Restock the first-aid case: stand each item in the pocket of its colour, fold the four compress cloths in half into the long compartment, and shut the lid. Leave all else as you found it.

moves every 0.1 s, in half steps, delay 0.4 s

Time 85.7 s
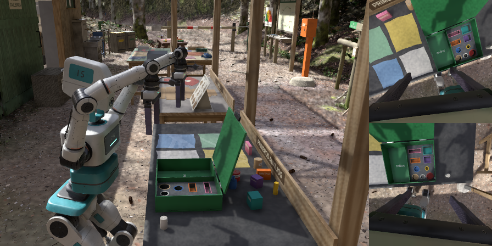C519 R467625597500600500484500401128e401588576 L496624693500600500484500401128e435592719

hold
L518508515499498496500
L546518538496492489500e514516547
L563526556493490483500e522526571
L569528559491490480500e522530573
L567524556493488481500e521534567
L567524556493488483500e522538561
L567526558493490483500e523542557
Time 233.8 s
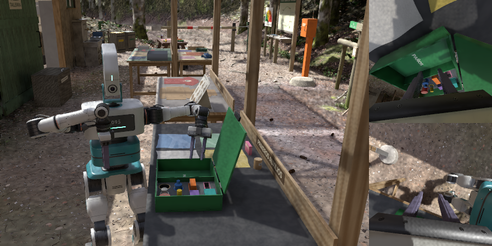C519 R408677614500600500468500595051e336629610 L518696671485584448596501473049e514657777

L525504592510508500500
L536502583510506500505e475500516
L562502555508494499500e497498504
L584502529504480499508e515492493
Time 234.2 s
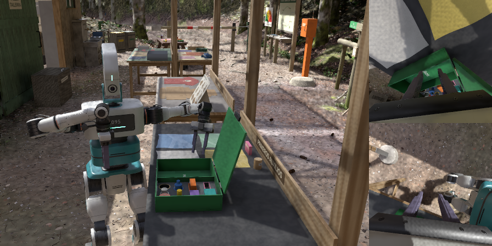C519 R408677614500600500468500595051e336629610 L522696691483588455594502467049e503660786

L593504512502474498500e527492484
L595504504502474498504
L597502503501474496500
L597502503501474496504
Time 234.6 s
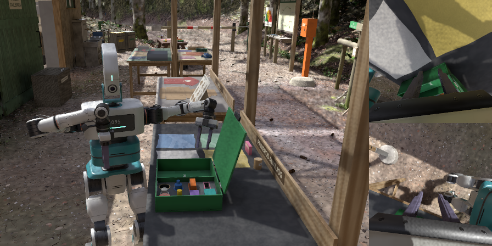C519 R408677614500600500468500595051e336629610 L530696708482590461594503465049e497660790

L597502504500472498500e535490476
L597504503500472498503e535492474
L593504500501474496500e536496470
L590504497501476496500
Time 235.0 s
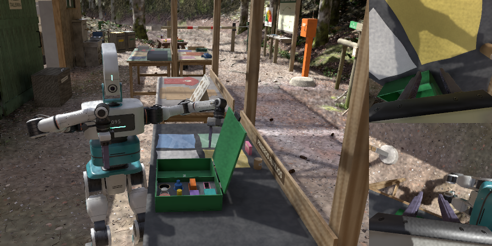C519 R408677614500600500468500595051e336629610 L551697710490591459599503484061e504658786

L581508492501478496500
L571512486500478498500
L568510483500478498500
L566510483501478496500
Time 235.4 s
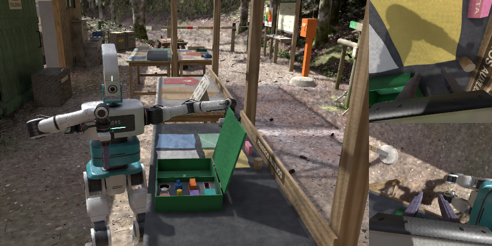C519 R408677614500600500468500595051e336629610 L571697711499591458600502503068e512656780

L566512483501480496500
L566512483500480498500
L564510483500480498500
L560510484500482498500
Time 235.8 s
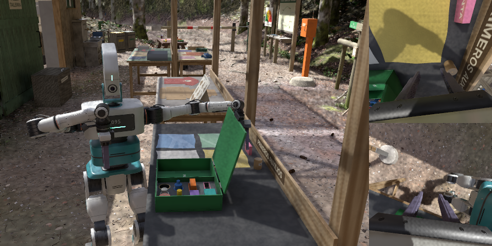C519 R408677614500600500468500595051e336629610 L587699708506591459598502519068e519653772

L538506490500488498500
hold
hold
hold
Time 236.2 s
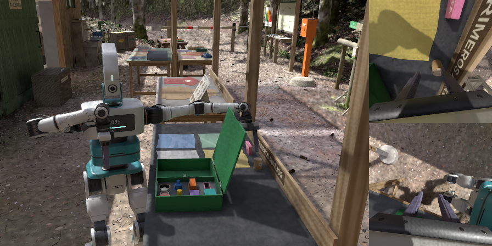C519 R408677614500600500468500595051e336629610 L602702704513591460594501534068e525651763

L505512497500500498500
L511524494
L512528490
L510526490
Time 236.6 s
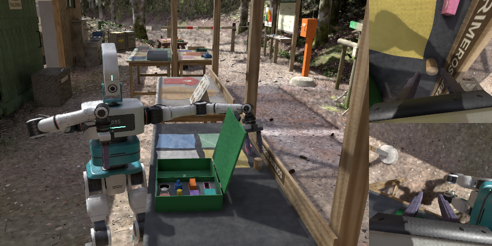C519 R408677614500600500468500595051e336629610 L606703703516591461592500539068e527650759

L508524491
L508522491
L506522491
L504520490
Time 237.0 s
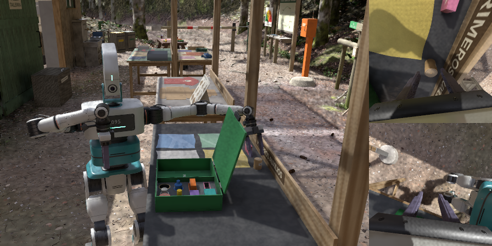C519 R408677614500600500468500595051e336629610 L608707702517591461592500539068e528650758

L503514496
hold
hold
hold
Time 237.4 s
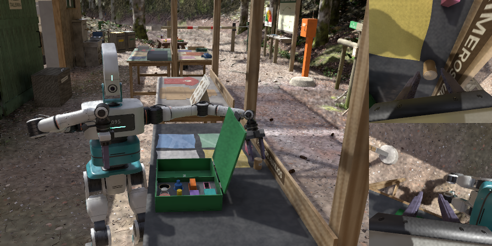C519 R408677614500600500468500595051e336629610 L610712700517591461592500538068e529650755

L500500500500500500497
hold
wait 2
L500500500500500500497
hold
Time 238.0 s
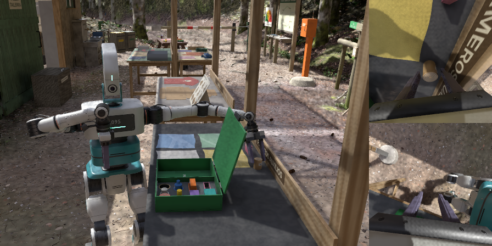C519 R408677614500600500468500595051e336629610 L610714699517591461592499539068e530650755

L500500500500500500497
hold
L500500500500500500497
hold
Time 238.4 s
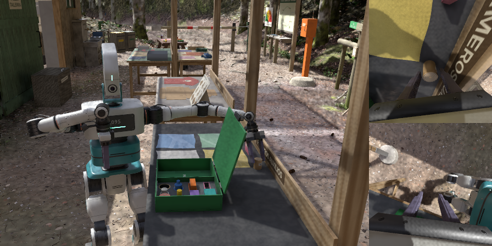C519 R408677614500600500468500595051e336629610 L610714699517591461592499539062e530650755

L500500500500500500497
hold
L500500500500500500497
hold
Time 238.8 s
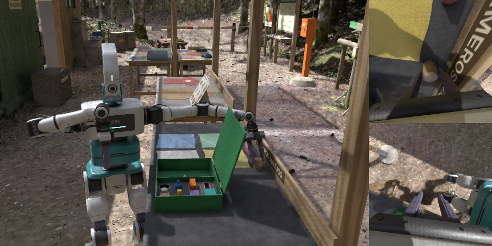C519 R408677614500600500468500595051e336629610 L610714699517591461592499539056e530650755

L500500500500500500497
hold
L500500500500500500497
hold
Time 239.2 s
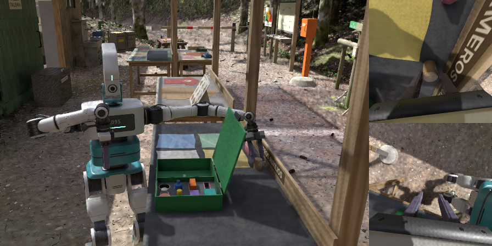C519 R408677614500600500468500595051e336629610 L610714699517591461592499539050e530650755

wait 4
L495482503e493508507
L484464509500502500500
L460460518500514500500
L437466524500526500500
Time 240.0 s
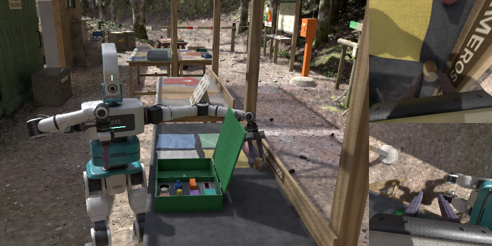C519 R408677614500600500468500595051e336629610 L610714699517591461592499539046e530650755

L422470529500532500500
L416472530500536500500
L414472530500538502500e466512545
L414472530500538502500
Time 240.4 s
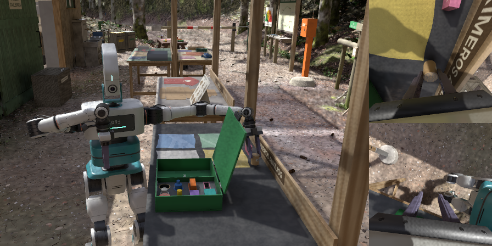C519 R408677614500600500468500595051e336629610 L604707702514591460595499532046e527652759

L412474525500536502500
L411476521500536502500
L407478508500536502500e471512527
L403482497500536502500
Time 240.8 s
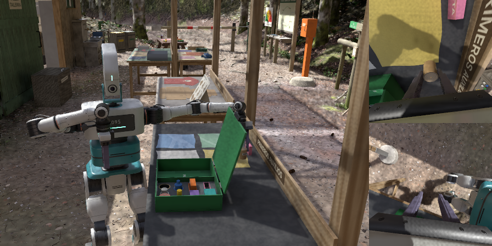C519 R408677614500600500468500595051e336629610 L586700709504591458600499506046e520653771

L402484489500534502500
L403484487500534502500
L403484485500534502500e481506515
L403484487500534502500e481494515
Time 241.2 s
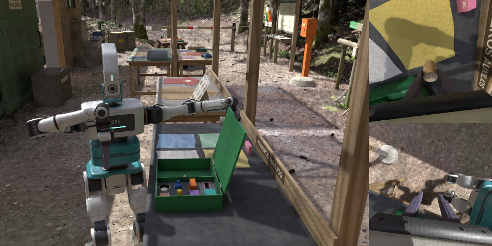C519 R408677614500600500468500595051e336629610 L566695712493591459598498480046e512655779

L403484487499534504500e481486515
L403484485499534504500
L407488476500534502500
L413490465500534502500
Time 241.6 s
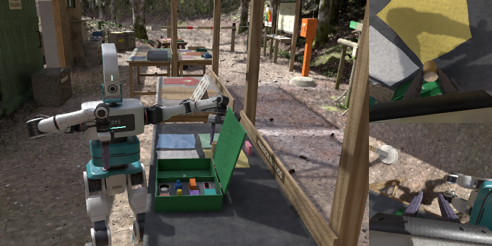C519 R408677614500600500468500595051e336629610 L545692710483591462590498456046e506657784

L426492445500530502500
L442496427500524502500
L451500420500522502500e562492446
L453500419498524502500
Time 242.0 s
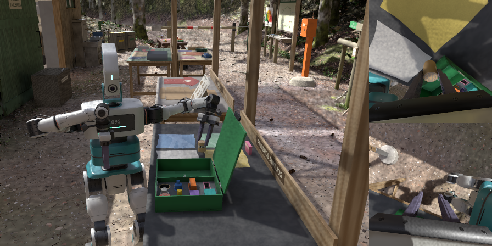C519 R408677614500600500468500595051e336629610 L525689706474591468576499435046e503655786

L453500419498524502500
L453500419500522502500
L453502421500520500500
L455502421498522500500
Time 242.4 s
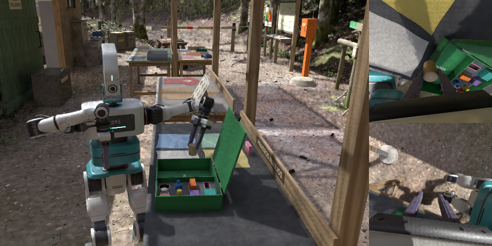C519 R408677614500600500468500595051e336629610 L512689690468591474562500422046e513652778

L455502421498522502500
L456502423498520502500
L458504428498518500500
L459506434498516500500
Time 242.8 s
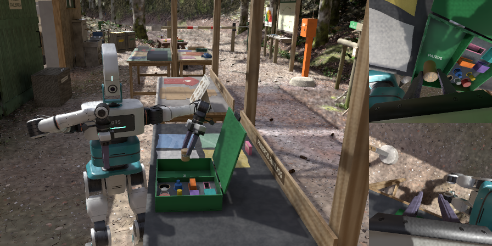C519 R408677614500600500468500595051e336629610 L501689673464591480548500412046e527650761

L458508436500516500500e511492415
L460508436500516500500
L461506434498516500500
L460510436498516500500
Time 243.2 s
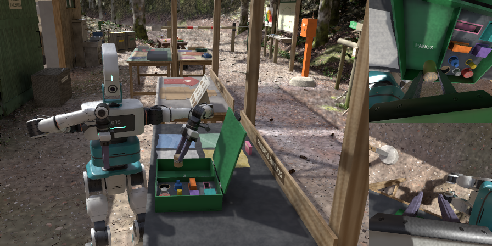C519 R408677614500600500468500595051e336629610 L492690656461591486534500406046e535648739

L464514441498516500500
L466520448498514500500
L476530463
L487538482500502500500
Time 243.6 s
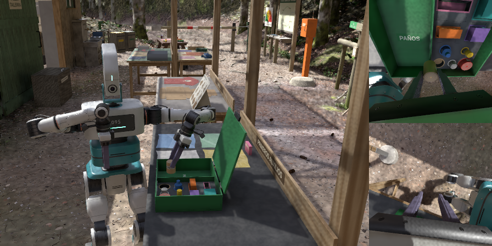C519 R408677614500600500468500595051e336629610 L483692642459591491522500402046e536647719

L495542491
L497540495
L496524497
hold
